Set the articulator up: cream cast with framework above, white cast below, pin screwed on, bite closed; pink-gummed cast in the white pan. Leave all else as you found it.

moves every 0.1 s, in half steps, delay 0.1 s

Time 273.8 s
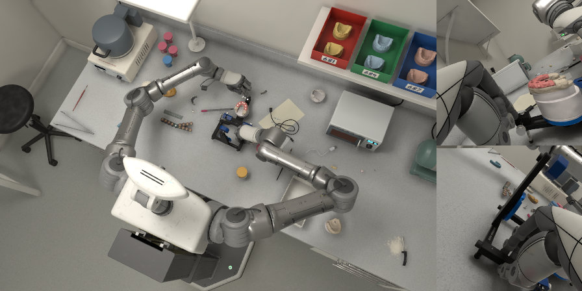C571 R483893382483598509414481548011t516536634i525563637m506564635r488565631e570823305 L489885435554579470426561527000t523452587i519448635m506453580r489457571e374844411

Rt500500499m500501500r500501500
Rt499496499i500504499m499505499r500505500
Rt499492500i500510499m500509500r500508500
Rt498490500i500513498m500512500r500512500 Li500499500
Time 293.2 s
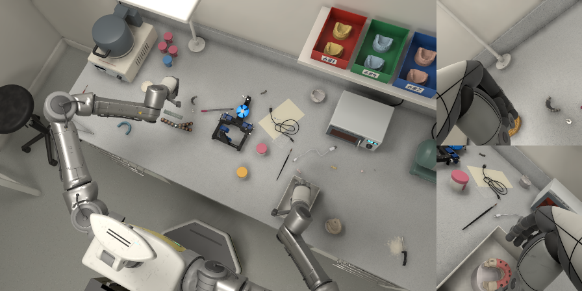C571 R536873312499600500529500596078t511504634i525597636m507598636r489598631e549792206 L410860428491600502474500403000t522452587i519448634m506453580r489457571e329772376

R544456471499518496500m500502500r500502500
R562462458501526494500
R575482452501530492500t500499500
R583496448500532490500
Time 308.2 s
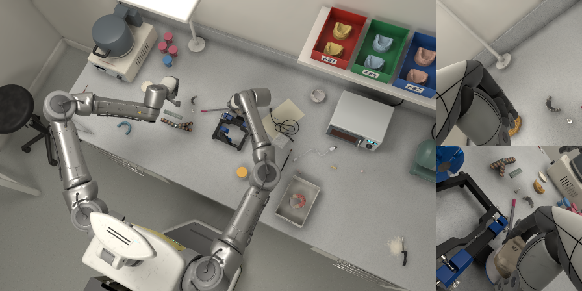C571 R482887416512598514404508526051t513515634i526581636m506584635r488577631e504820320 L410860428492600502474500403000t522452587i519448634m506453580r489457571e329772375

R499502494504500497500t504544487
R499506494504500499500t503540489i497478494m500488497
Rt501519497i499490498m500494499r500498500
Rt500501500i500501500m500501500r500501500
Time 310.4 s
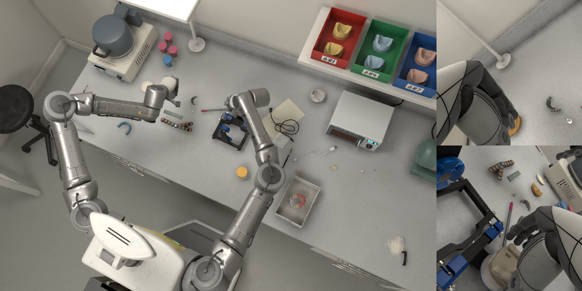C571 R481881415513598516404509526082t511502634i525600636m507600635r489600632e509817317 L410860428492600502474500403000t522452587i519448634m506453580r489457571e329772375

R494438485
R498472490
hold
R500498498
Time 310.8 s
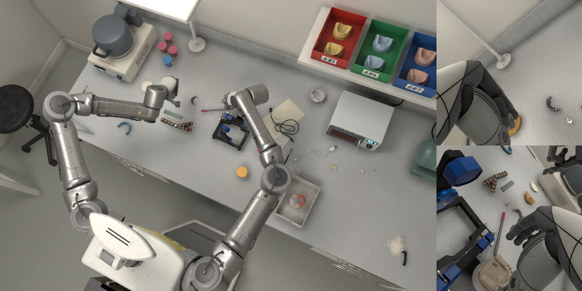C571 R480870413513598516404509526082t511502634i525600636m507600635r489600632e514810315 L410860428492600502474500403000t522452587i519448634m506453580r489457571e329772375

hold
hold
hold
R499498496
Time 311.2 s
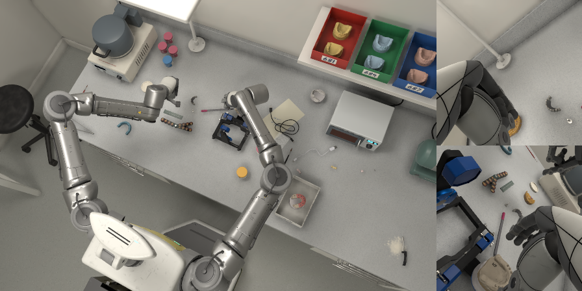C571 R480870413513598516404508526082t511502634i525600636m507600635r489600632e514810315 L410860428492600502474500403000t522452587i519448634m506453580r489457571e329772375

hold
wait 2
Lt500499504i499495502
Lt497503524i497478505
Lt492524544i497457504
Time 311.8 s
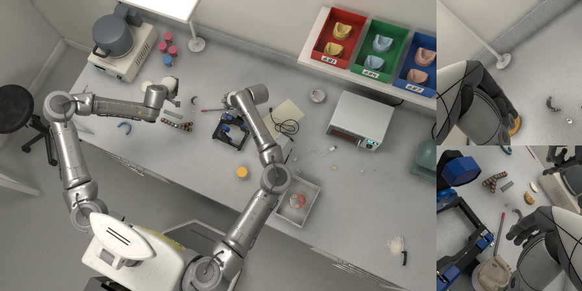C571 R480870413513598516404508526082t511502634i525600636m507600635r489600632e514811315 L410860428492600502474500403000t522452589i518445635m506453580r489457571e329772375

Lt488550542i499449499
Lt489554523i500460495
Lt494534505
Lt497516498i500492498
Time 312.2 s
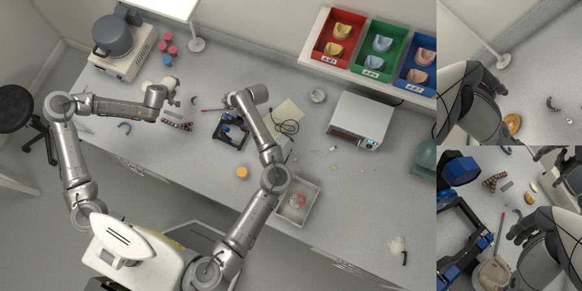C571 R480870413513598516404508526082t511502634i525600636m507600635r489600632e514811315 L410860428492600502474500403062t510501635i516393636m506453580r489457571e329772375

hold
Lt500501500i500499500
L503500504t501494501i500505501
L508502515498500500500t501491501i500509501
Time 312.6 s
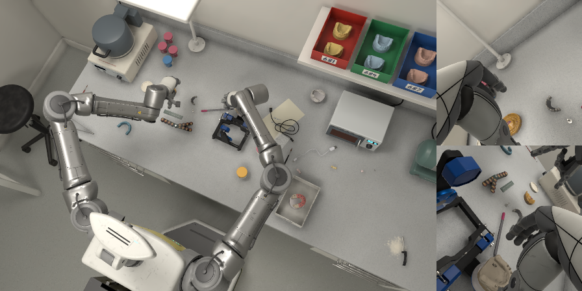C571 R480870413513598516404508526082t511502634i525600636m507600635r489600632e514811315 L410860428492600502474500403072t509509633i516389635m506453580r489457571e329772375

L512526524496500501500t501491500i500510500
L512554526494500501500i500505499
L510576523494500501500
L509578519496500499500t501498499i500503499e535550519
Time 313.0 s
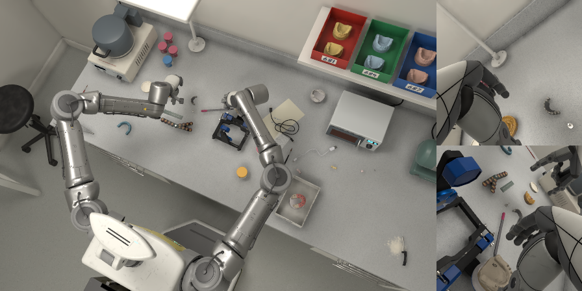C571 R480870413513598516404508526082t511502634i525600636m507600635r489600632e514811315 L412868433491600498475496403055t511498635i516402636m506453580r489457571e333776378

L506556509t501494500i500507500
Lt502491500i500510500
L499500496t502490500i500504500
Lt501497500i500503500
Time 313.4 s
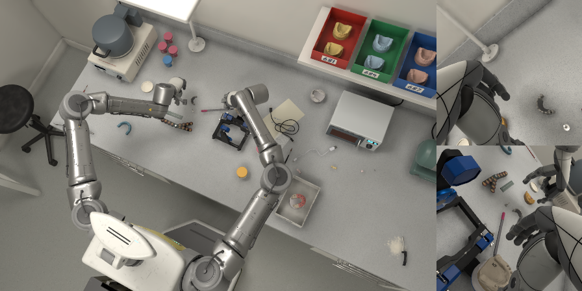C571 R480870413513598516404508526082t511502634i525600636m507600635r489600632e514811315 L413878435491600497474495403044t512492634i516410636m506453580r489457571e337783380

Lt501497500i500502500
Lt500499500
Lt501485499i501515499m500500498r500500498
L504496497t500501500i500501500m500501500r500500501
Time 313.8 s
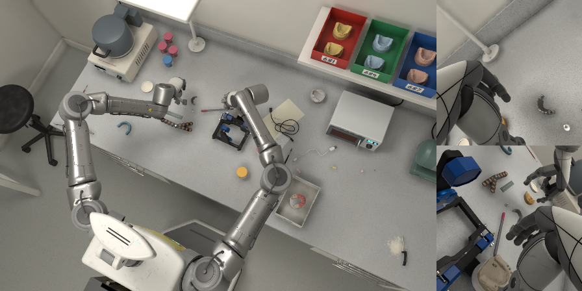C571 R480870413513598516404508526082t511502634i525600636m507600635r489600632e514811315 L413878435492600497474495403039t512488634i516412636m506453580r489457571e337783380

Lt500501500m500500501r500500501
Lt499504500m500500501r500500501
Lt500501500
hold
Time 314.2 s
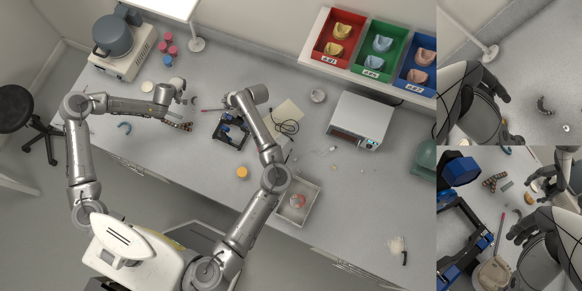C571 R480870413513598516404508526082t511502634i525600636m507600635r489600632e514811315 L413877435492600497474495403036t513486634i516413636m506453580r489457572e337783380

L508508499500500498500
L531538505501500492500
L550564510504500487500
L550568508504500485500
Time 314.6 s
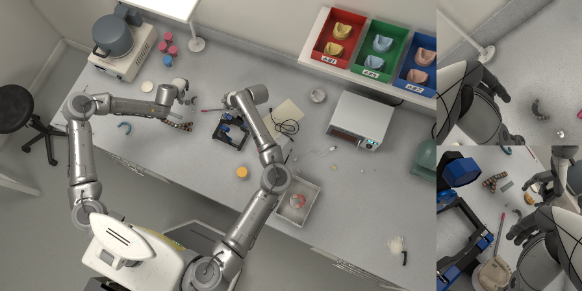C571 R480870413513598516404508526082t511502634i525600636m507600635r489600632e514811315 L417883436495600497474496403037t513486634i516413636m506453580r489457571e339786381

L535556505502502488500
L518542501503502491500e517542503
L508530499
L503522495502500498500
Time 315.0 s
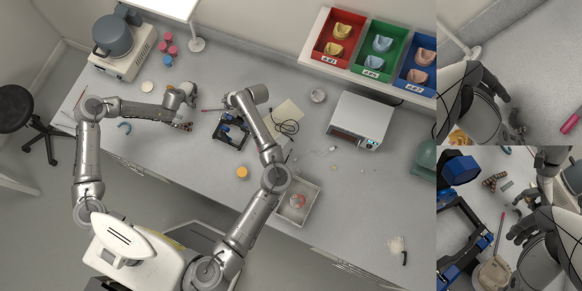C571 R480870413513598516404508526082t511502634i525600636m507600635r489600632e514811315 L424894438502600499473499404037t513486634i516413636m506453580r489457571e344798383

L501514496
L500508498
hold
Li500499500
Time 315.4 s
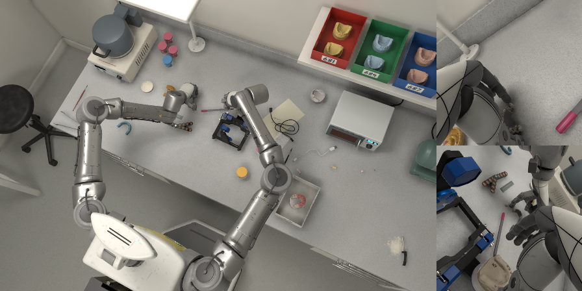C571 R480870413513598516404508526082t511502634i525600636m507600635r489600632e514811315 L425897438503600499473500404036t513486634i516414636m506453580r489457571e344801383

Li500501500
Lt501496500i500504500
Li500505500
L499500496i500505500
Lt500497500i500506500
Li500506500
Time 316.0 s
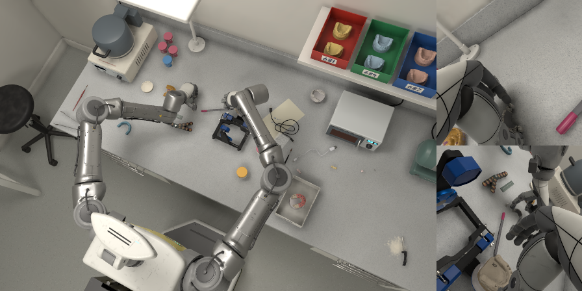C571 R480870413513598516404508526082t511502634i525600636m507600635r489600632e514811315 L425897438503600500473500404032t513483634i516416636m506453580r489457571e344801383

Lt500497500i500506500
Lt501497500i500506500
Lt501496500i500507500
Lt500501500i500503499
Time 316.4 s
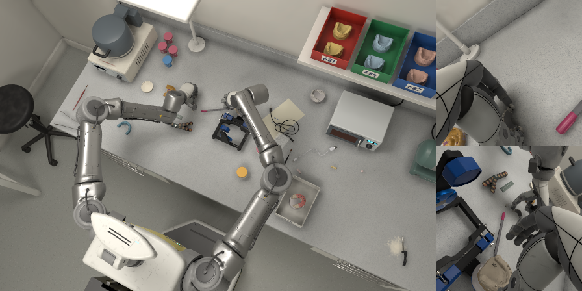C571 R480870413513598516404508526082t511502634i525600636m507600635r489600632e514811315 L425897438503600500473500404027t514480634i516420636m506453580r489457571e344801383

Lt500496499i501507498r500500499
Lt500491499i501510498m500500497r500500497
Lt501487498i501512498
Lt501488498m500500496r500500497
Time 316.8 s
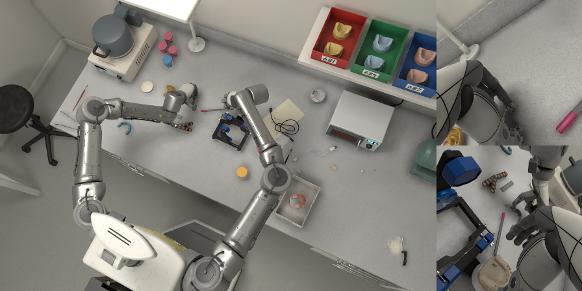C571 R480870413513598516404508526082t511502634i525600636m507600635r489600632e514811315 L425897438503600499473500404025t514479634i516423635m507453578r489456570e344801383

Lt501488498i501512498m500500497r500500497
Lt500488498m500500497r500500497
Lt500489498m500500497r500500497
L500496498t501488498m500500497r500499497
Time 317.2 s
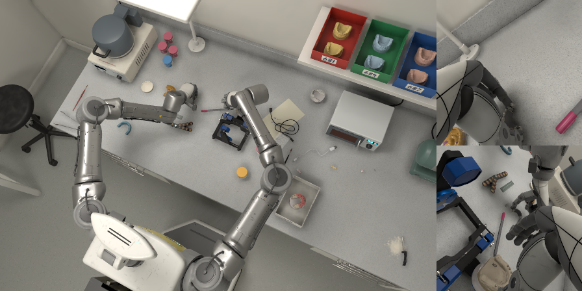C571 R480870413513598516404508526082t511502634i525600636m507600635r489600632e514811315 L425897438503600499473500404024t514478634i516423635m507453574r489456566e344801383

L499490496t501488498m500500497r500499497
L499482496t500491499i501509499m500500497r500499497
L500474498t500495499i501506499m500500497r500499498
L500466498t500495499i501505499m500499499
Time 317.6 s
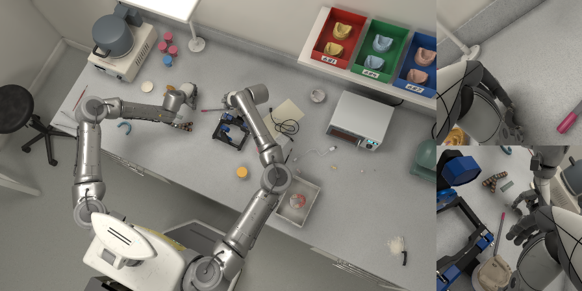C571 R480870413513598516404508526082t511502634i525600636m507600635r489600632e514811315 L424895438503600499473500404024t514479634i516423636m507453571r489455562e344800383

L502458498t500495499m500499501r500499501
L501468496t500494499r500500502
Lt500494499m500500502
L500496498t500493499i501506499
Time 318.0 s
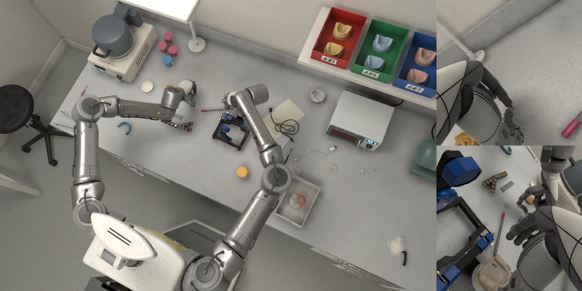C571 R480870413513598516404508526082t511502634i525600636m507600635r489600632e514811315 L424889438503600499473500404026t514479634i516423636m507452571r489455563e343796382

Lt500492499i501508499m500501500
R499496496 L500496498t500490499i501509498m500500498r500500499
R505480495497508505500 L505472495500506500500t500489499i501511498r500499498
R513456494493518509500 L509436493502516500500t500492499i500508498m500499497e497456496
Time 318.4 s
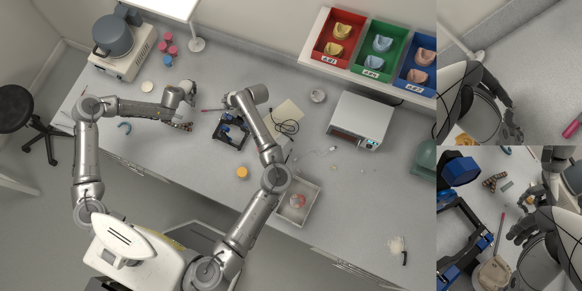C571 R480870413513598516404508526082t511502634i525600636m507600635r489600632e514811315 L424888438503600499473500404025t514479634i517423635m507452571r489455563e343795382

R527450492490526512500 L517420489504526501500t500493499i500506499m500499499
R539460488488528514500 L524422486505534503500t500495499i500505499m500500501
R546478485486530516500 L528432485505536503500t500494499r500501501
R552486486488530516500 L532430487504536501500t500494499m500501502r500501502
